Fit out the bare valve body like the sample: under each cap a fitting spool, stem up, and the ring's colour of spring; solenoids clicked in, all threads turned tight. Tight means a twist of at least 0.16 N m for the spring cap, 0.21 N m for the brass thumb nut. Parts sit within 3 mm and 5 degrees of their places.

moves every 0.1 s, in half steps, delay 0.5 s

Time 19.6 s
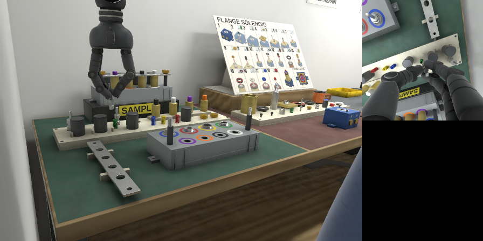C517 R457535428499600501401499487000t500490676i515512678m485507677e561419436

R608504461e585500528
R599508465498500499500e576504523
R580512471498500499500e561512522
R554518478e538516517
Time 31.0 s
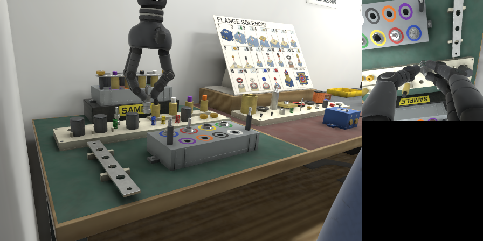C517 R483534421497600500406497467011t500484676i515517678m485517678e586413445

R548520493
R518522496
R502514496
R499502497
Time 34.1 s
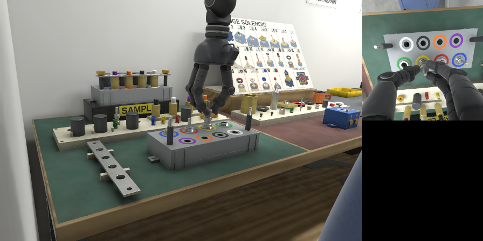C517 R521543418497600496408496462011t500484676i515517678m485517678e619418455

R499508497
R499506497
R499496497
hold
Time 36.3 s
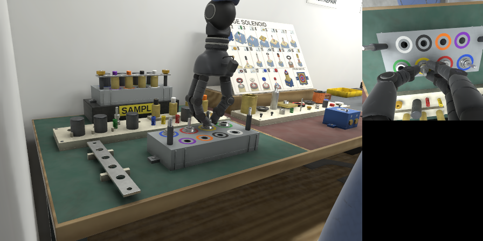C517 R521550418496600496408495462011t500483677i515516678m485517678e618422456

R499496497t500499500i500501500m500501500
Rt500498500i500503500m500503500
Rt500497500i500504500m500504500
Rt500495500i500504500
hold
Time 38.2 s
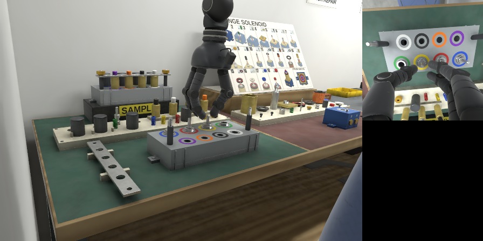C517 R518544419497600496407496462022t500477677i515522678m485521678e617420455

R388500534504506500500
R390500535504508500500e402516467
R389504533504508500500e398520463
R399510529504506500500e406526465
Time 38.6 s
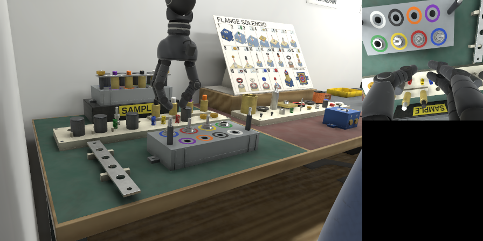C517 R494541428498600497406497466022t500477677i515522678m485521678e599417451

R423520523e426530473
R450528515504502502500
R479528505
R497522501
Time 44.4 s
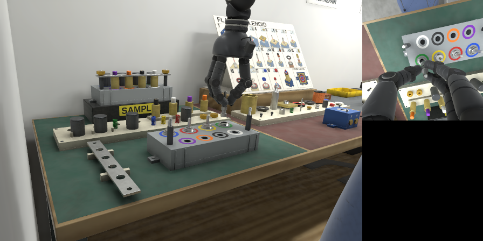C517 R534539425496600499403496475003t500487675i515513677m485513677e635417454

hold
R501500498
R504504497501500503500
R504504497500500504500
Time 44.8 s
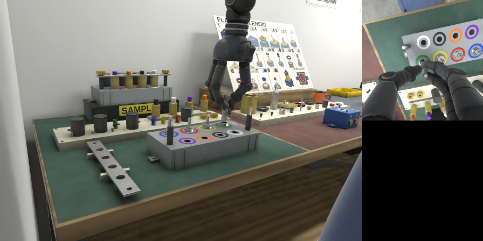C517 R534540425497600499403496475003t500487675i515513677m485513677e635417454

R502502496
R499502497
R496502498
R496502498
R499502497
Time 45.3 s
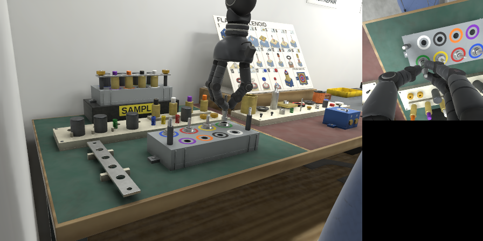C517 R534541425496600499403496475003t500487675i515513677m485513677e635418455

R500504496
R499506497
R499506497
R499506497
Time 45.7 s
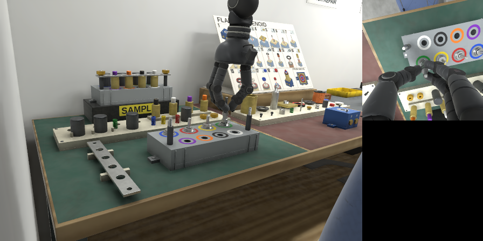C517 R534542425495600499403495475003t500487675i515513677m485513677e636419455

R499508497
R499508497
R502506496
R502506496
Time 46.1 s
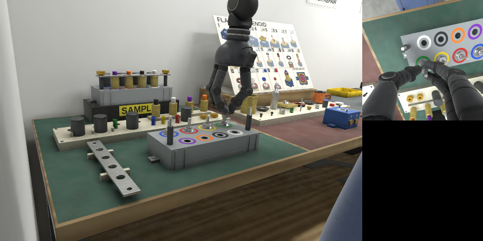C517 R534544425495600499403494475003t500487675i515513677m485513677e636420456

R499506497
R499506497
R499506497
R499508497
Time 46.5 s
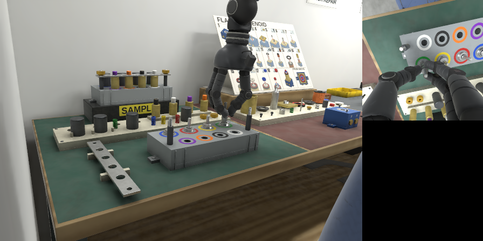C517 R534546425495600499403495475003t500487675i515513677m485513677e635422457

R499506497
hold
hold
hold
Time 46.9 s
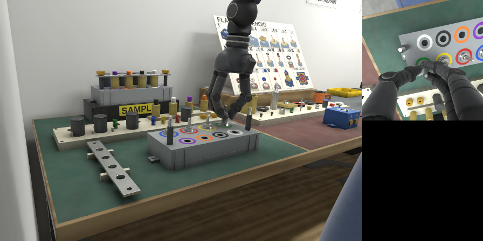C517 R534548425495600499403495475003t500487675i515513677m485513677e635423457

Rt500505499i500496499
Rt500500499i500500499m500500499
Rt500495500i500504500m500504500
Rt500494501i500505501m500505501
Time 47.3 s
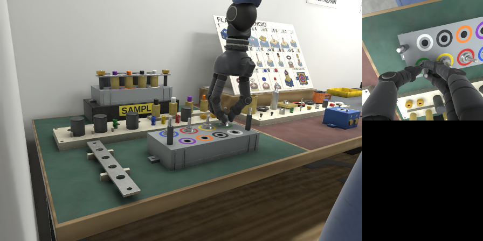C517 R534549425495600499403495475003t500487675i515513677m485513677e634424458

Rt500494501i500505501m500505501
Rt500497501
Rm500501500
hold
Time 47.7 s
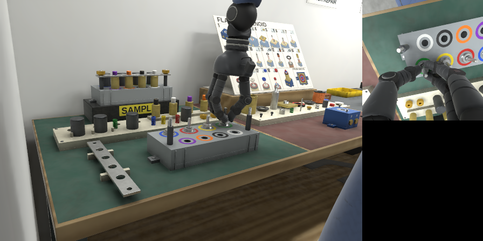C517 R534549425495600499403495475003t500487676i515513677m485513677e634424458

R499484497
R499464497e514478489
R489454499500502500500
R468456506501510498500
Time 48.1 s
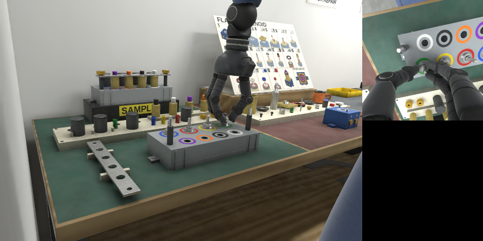C517 R534549425495600499403495475015t500480677i515518678m485518678e634424458

R436470514501522498500
R403484522501536498500
R386494529500544496500e393500494
R381496531500548496500e387504491
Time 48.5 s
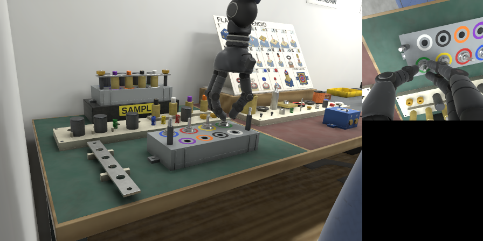C517 R534546425495600499403494475015t500480677i515518678m485518678e635422456

R382500529501548498500e392516492
R384508528501548498500e393526490
R397520526501546498500e401536492
R416534520503542499500e419542496
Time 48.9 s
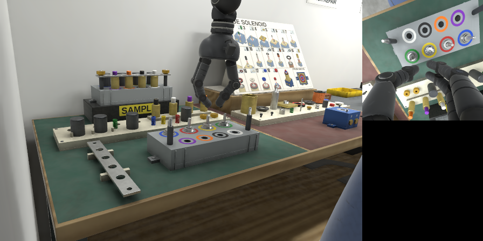C517 R521539429496600500400496491015t500480677i515518678m485518678e624418455

R446540513502532501500e445542501
R478536504502516501500e477534506
R496522500e496520507
R501508498501502503500
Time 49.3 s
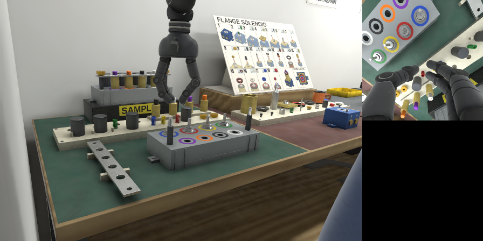C517 R495540437500600499404500528015t500480677i515518678m485518678e598421452

hold
hold
hold
hold
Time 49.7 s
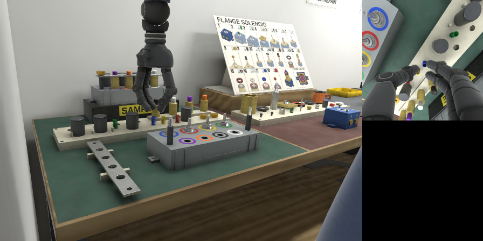C517 R483548441501600499413501549015t500480677i515518678m485518678e585428452

hold
R499510497
R498524499
R498530499
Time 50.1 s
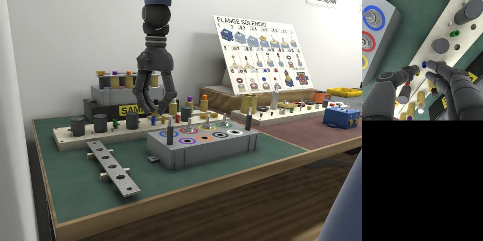C517 R483550441500600500414500550015t500480677i515518678m485518678e585429453

R499528497
R500520496
R499512497
hold
hold
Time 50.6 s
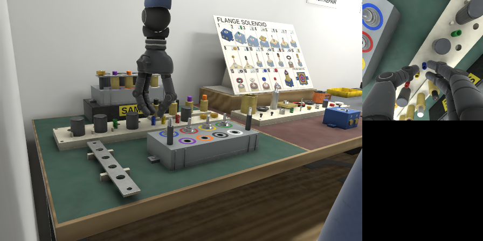C517 R483553441500600500413500550015t500480677i515518678m485518678e585431453

hold
R501498498t500505500i500495500m500495500
R501500498
Rt500505500i500495500m500495500
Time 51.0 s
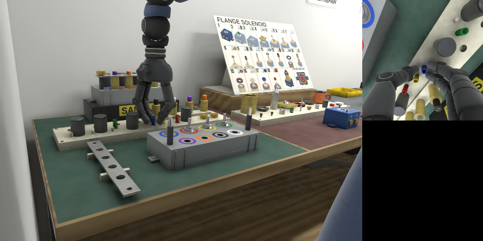C517 R482558441500600500414500550015t500480677i515518678m485518678e584434454

Rt500505500i500495500m500495500
Rt500505500i500495500m500495500
Rt500505500i500495500m500495500
Rt500501499i500499499m500499499
Rt500503498i500497498m500498498
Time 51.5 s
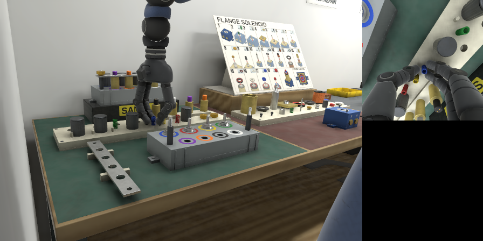C517 R483558441500600500414500550009t500484677i515516678m485515678e584435454

Rt500504498m500498498
R499496497m500497499
hold
R499492497t500502499m500498500
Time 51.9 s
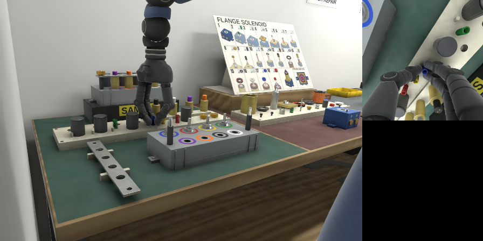C517 R483558441500600500414500550001t500488677i515511679m485511679e584435454

R499474497e499482493
R501448494
R507420477500496500500
R516406456502492501500
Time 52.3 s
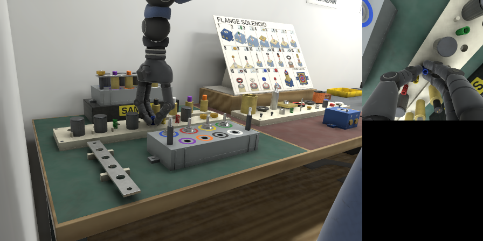C517 R483558441500600500414500550000t500489676i515511678m485510677e584435454

R524420427502492501500e523450485
R533448400501492503500t500503499e520462488
R537476389501490503500m500498499e513480496
R538492387501490503500t500504499i500497499e505492498
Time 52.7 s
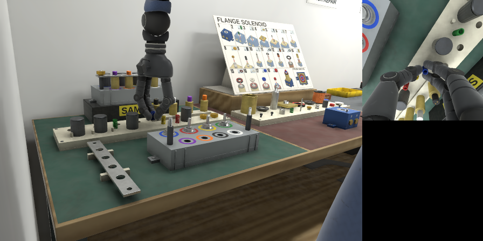C517 R483552441500600500414500550000t500489676i515511678m485510678e585430453

R534508398499492502500e496500498
R529516418499492502500e493508501
R514520451
R506524480
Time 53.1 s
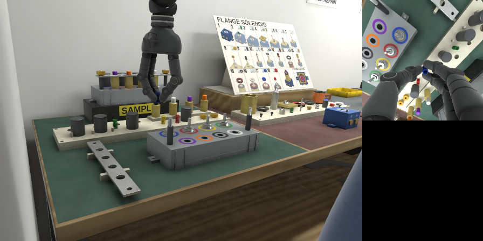C517 R488536426498600501411497545000t500489676i515511678m485510678e590419450

R501516494t500502498
R499504497498500499500t500502499i500498500
hold
Ri500498499
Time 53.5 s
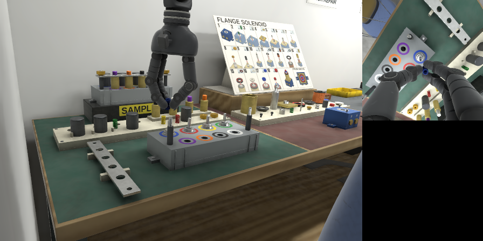C517 R495537404495600503408495538000t500489676i515511678m485510678e590418449

hold
hold
R499500497
R500504496
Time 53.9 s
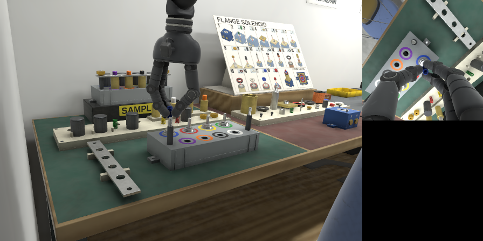C517 R496541402495600502408495538000t500489676i515511678m485509678e589420450

R500504496
R499504497
R499504497
hold
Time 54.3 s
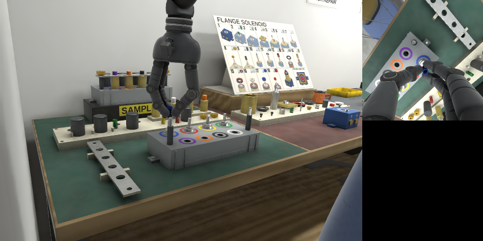C517 R495541402496600501408495538000t500489676i515511678m485509678e589420450

R499502497
R499504497
R499506497
R500506496
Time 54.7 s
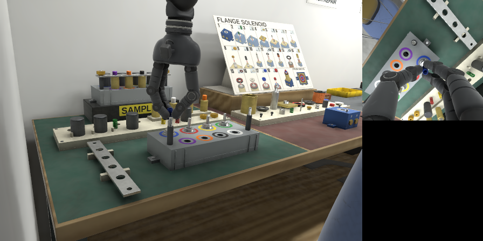C517 R496542402496600501408495538000t500489676i515511678m485509678e588421450

R500508496
R499508497
R499508497
R499508497
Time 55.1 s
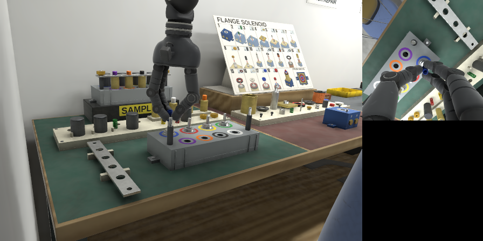C517 R496543402496600501408495538000t500489676i515511678m485509678e588422450

R499508497
R499508497
R499506497
hold
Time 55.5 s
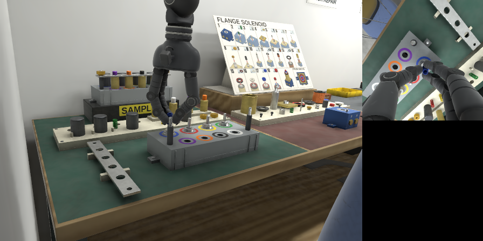C517 R496545402496600501408495538000t500489676i515511678m485509678e588423451

hold
hold
Rt500501499m500500499
Rt500498500i500502500m500503500
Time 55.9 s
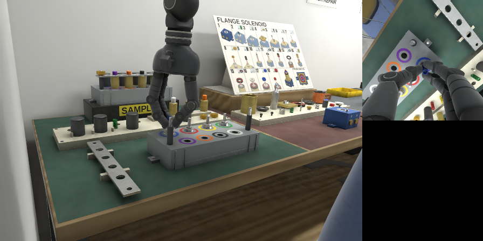C517 R496547402496600501408495538000t500489676i515511678m485509678e587425451

Rt500494500i500505500m500507500
Rt500493500i500506500m500507501
Ri500506500m500507501
Ri500505501m500505501
Ri500502500m500502500
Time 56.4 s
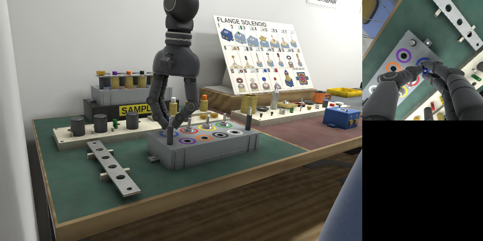C517 R496548402496600501408495538000t500488676i515511678m485510677e587425451

hold
Ri500499500m500499500
hold
R499486497
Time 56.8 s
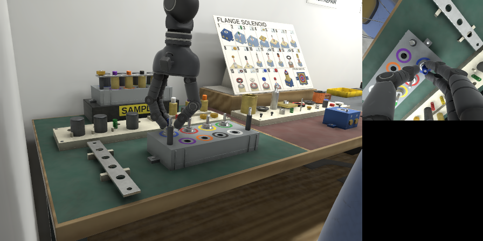C517 R496548402496600501408495538013t500482676i515517678m485517678e587425451

R499464497e511476492
R499452506501492498500
R496454521501480498500
R492468541500462500500e527466491
R491482561499442497500e525468490
R488490571499432497500e520482497
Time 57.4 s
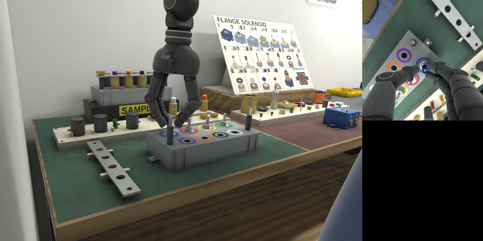C517 R496546402496600501408495538014t500481676i515518678m485518678e587425451

R487496574501430498500e513492500
R487496577503428499500e506490497
R487498577504426497500e499490493
R487504577504426497500e491490491
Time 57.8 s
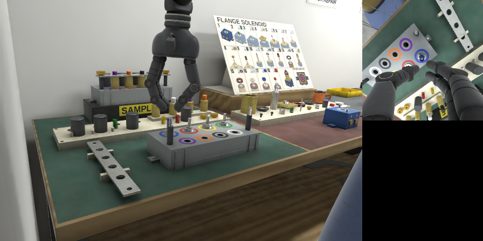C517 R495538409496600501401496517014t500481676i515517678m485518678e591417449

R487510574504424497500e487492491
R488514571503426499500e480488487
R490530554503444499500e480506499
R493546530503466499500
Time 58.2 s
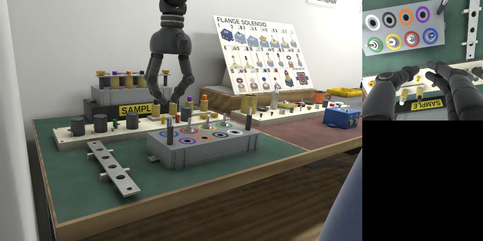C517 R492537427498600499407497463014t500481676i515517678m485518678e595413448

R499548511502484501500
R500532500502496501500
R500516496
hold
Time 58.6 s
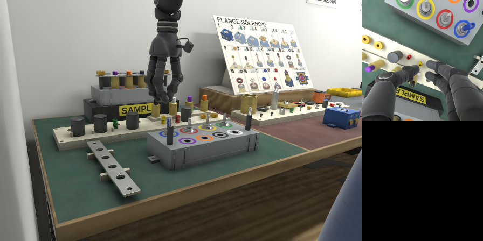C517 R490540443500600499441499419014t500481676i515517678m485518678e592410445

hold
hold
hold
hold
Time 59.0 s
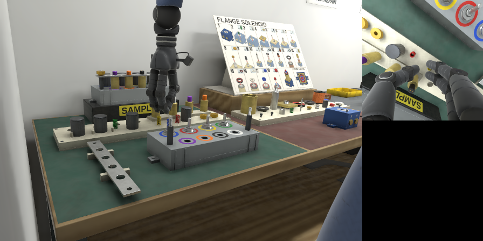C517 R490550446500600499450500413014t500481676i515517678m485518678e589415447

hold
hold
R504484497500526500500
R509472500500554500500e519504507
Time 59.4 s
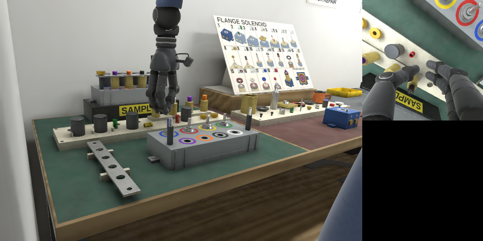C517 R490550446500600500450500413014t500481676i515517678m485518678e589415447

R519474503500574500500e527510514
R527482505500590500500e534522522
R532492508500596500500e536530525
R533500506500594500500e535532525
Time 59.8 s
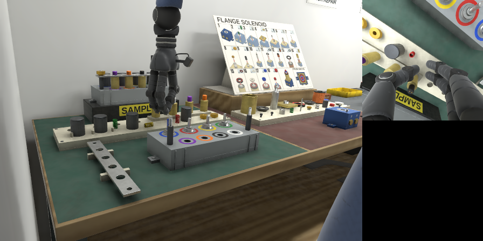C517 R490550446500600500447500415014t500481676i515517678m485518678e589415447

R529508504500590500500e530538525
R525512504500580500500e525536522
R515518501501548498500
R505518498501518498500
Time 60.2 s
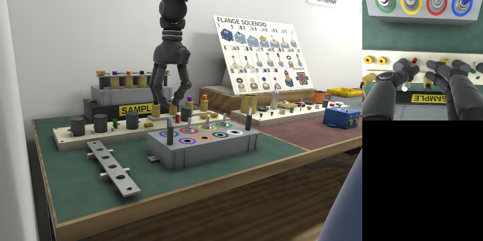C517 R495545447500600500408500460014t500481676i515517678m485518678e595417450

R499512497500504500500
hold
hold
hold
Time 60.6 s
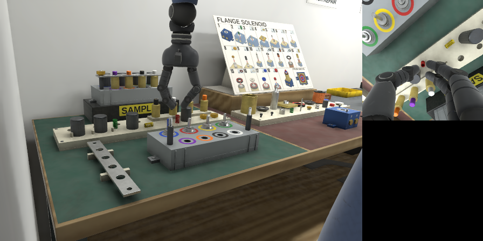C517 R501548449500600500403500522014t500481676i515517678m485518678e603424455

hold
R499510497
R499524497
R499528497
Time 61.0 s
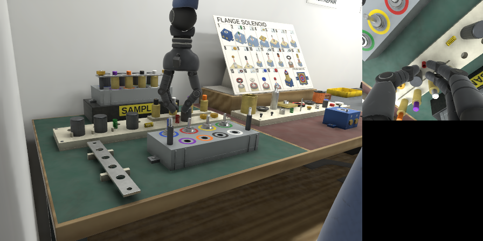C517 R501550449500600500403500526014t500481676i515517678m485518678e603426456

R499526497
R499520497
R500512496
hold
hold
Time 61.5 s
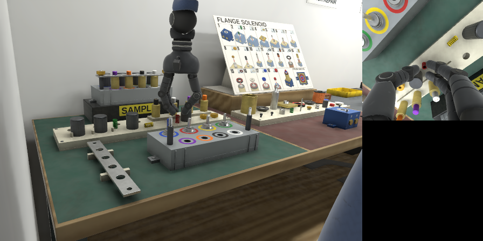C517 R501553449500600500403500526014t500481676i515517678m485518678e603428457

hold
R498498499t500504500i500495500m500495500
R498500499
Rt500504500i500495500m500494500
